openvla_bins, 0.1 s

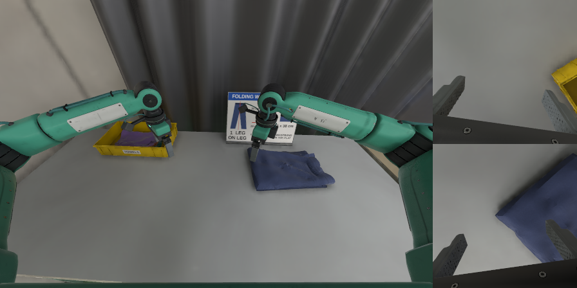R 165 18 576, 0 74 67, 49 -59 64, 110. L -209 7 584, -1 74 67, -64 -52 57, 108. Base. Head 0 42. Camera 629, 0 -74 -67

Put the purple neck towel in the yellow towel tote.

127 128 128 128 128 128 255 127 128 128 128 128 128 249 128 128 128 128 128
